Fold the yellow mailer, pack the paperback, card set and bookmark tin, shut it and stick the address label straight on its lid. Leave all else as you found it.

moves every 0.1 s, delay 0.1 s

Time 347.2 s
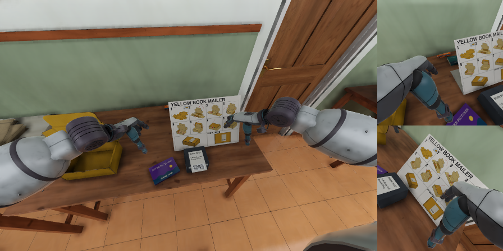C546 R565629357500600500445500583119t521486652i530629654m506630655e667573261 L451622344542591506515500401085t521514652i521371653m509446593e345585239 E491547

L493511557
L494513565500501500500e520514539
L497515570e524514544
L501514571e529514547
L507515571500500503500e535514552
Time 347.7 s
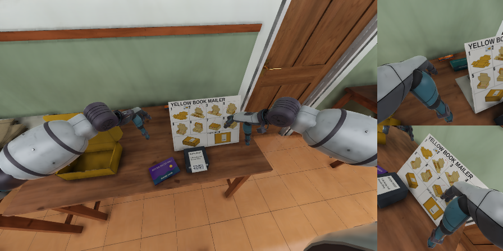C546 R565629357500600500445500583119t521486652i530629654m506630655e667573260 L448628374542591505513499401085t521514652i521371653m509446593e356593258 E491547

L513515570500500505500e541510556
L521516569500499508500e546507558
L525516568500499509500e551503559
L530517566500499510500e555501558
L533516565500499510500e559497556
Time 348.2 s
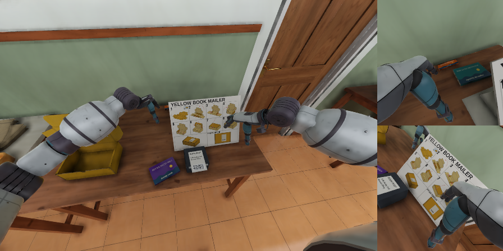C546 R565629357500600500445500583119t521486652i530629654m506630655e667573261 L456636409533594503513498401085t521514652i521371653m509446593e380595288 E491547

L535515564500499510500e564492554
L535516563500500510500e569488551
L538518557501500510500e572486546
L540520547501499508500e570488537
L537519526502500496500
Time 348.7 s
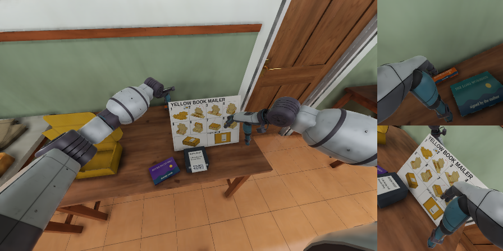C546 R565629357500600500445500583119t521486652i530629654m506630655e667573260 L473645439518598501513498401085t521514652i521371653m509446593e414589312 E491547

L530519504503500481500
L523520486504501472500
L521518476504501470500
L519516474503501474500
L517514477502500478500
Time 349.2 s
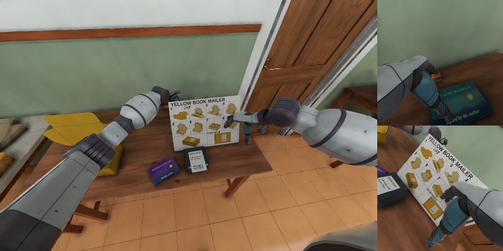C546 R565629357500600500445500583119t521486652i530629654m506630655e667573261 L489654438550587504511498401085t521514652i521371653m509446593e415604304 E491547

L511508486502500487500
L504504494501500494500e495506493
Le497498500
hold
hold
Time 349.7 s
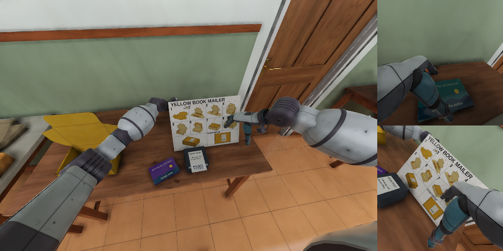C546 R565629357500600500445500583119t521486652i530629654m506630655e667573261 L493656433563578505510498401085t521514652i521371653m509446593e412609300 E491547

hold
hold
hold
hold
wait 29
L505507500500501500500
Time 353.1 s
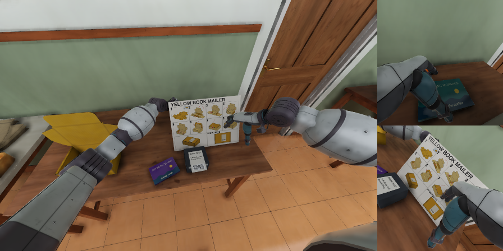C546 R565629357500600500445500583119t521486652i530629654m506630655e667573260 L493656433563578505510498401085t521514652i521371653m509446593e412609300 E491547

L510514499500502500500
L510519499499502500500
L506518500
L504516500
L503514499
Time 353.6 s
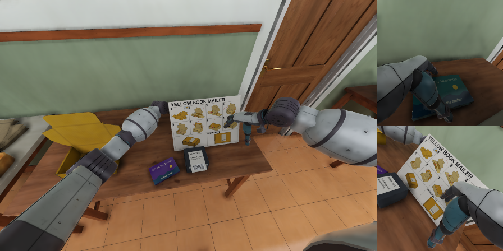C546 R565629357500600500445500583119t521486652i530629654m506630655e667573260 L497664433563578503508497400085t521514652i521371653m509446593e417611300 E491547

L501508500
hold
hold
Lt500494502i500508502
Lt500491502i500511502
hold
